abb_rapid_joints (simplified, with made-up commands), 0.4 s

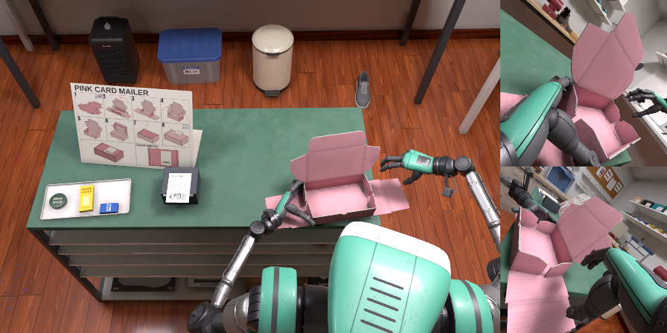R joints 58 46 -47 75 117 -61 -67, 588 -169 933, 13 41 -90, 29 86 43, 80, tips 15 0 125, 24 94 125, 6 96 126, -10 41 66, -21 39 60. L joints 4 37 -18 104 117 -22 -1, 495 98 886, 14 -98 -13, -99 -13 -4, 96, tips 14 33 110, 22 -124 112, 4 -126 111, -12 -122 113, -28 -118 92. Torso joints 252. Base. Camera -267 216 2237, 55 6 -83, 8 -100 -2
T_ROB_R: MoveAbsJ [58.1,46.2,-47.1,74.8,116.8,-61.2,-66.6], v10, fine, tool0;
T_ROB_R: g_MoveTo 80.1;
T_ROB_R: Set_thumb [15.0,-0.1,124.6];
T_ROB_R: Set_index [23.8,93.7,125.5];
T_ROB_R: Set_middle [5.8,96.3,125.6];
T_ROB_R: Set_ring [-9.8,40.6,66.0];
T_ROB_R: Set_little [-21.4,39.0,59.9];
T_ROB_L: MoveAbsJ [3.7,36.8,-18.2,103.8,116.5,-22.5,-0.8], v10, fine, tool0;
T_ROB_L: g_MoveTo 96.0;
T_ROB_L: Set_thumb [14.1,32.8,109.6];
T_ROB_L: Set_index [21.6,-124.3,111.7];
T_ROB_L: Set_middle [4.2,-125.9,110.8];
T_ROB_L: Set_ring [-12.0,-121.7,112.7];
T_ROB_L: Set_little [-28.0,-117.8,91.5];
Set_torso [252.1];
Set_base [0.0,0.0,0.0];

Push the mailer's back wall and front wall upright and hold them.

T_ROB_R: MoveAbsJ [53.9,47.0,-40.1,59.7,127.4,-81.3,-87.3], v300, fine, tool0;
T_ROB_R: g_MoveTo 96.0;
T_ROB_R: Set_thumb [15.0,-12.1,123.6];
T_ROB_R: Set_index [24.0,106.1,124.5];
T_ROB_R: Set_middle [6.6,106.4,125.5];
T_ROB_R: Set_ring [-9.8,40.8,66.2];
T_ROB_R: Set_little [-21.2,39.0,60.0];
T_ROB_L: MoveAbsJ [3.6,35.0,-17.6,102.2,117.7,-24.4,-2.4], v20, fine, tool0;
T_ROB_L: Set_thumb [13.7,30.8,111.1];
T_ROB_L: Set_index [21.5,-120.6,114.1];
T_ROB_L: Set_middle [4.2,-125.9,111.8];
T_ROB_L: Set_ring [-12.1,-121.5,112.8];
T_ROB_L: Set_little [-28.0,-116.8,92.6];
